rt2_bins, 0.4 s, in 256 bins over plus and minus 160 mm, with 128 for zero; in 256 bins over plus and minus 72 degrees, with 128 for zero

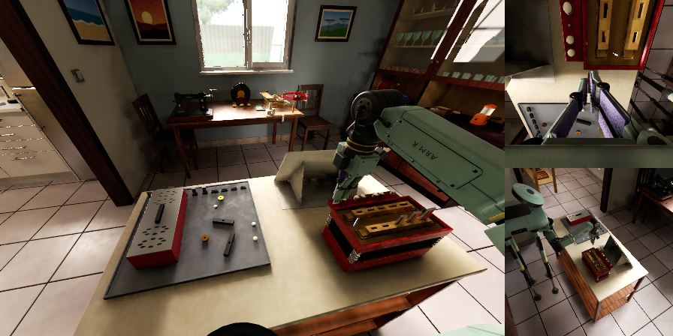R 568 -314 226, 1 0 -100, -100 -6 -1, 3. Base. Camera 243 -12 572, 81 -11 -58, -13 -99 0

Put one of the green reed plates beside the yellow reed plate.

0 80 62 130 128 128 128 255 128 128 128
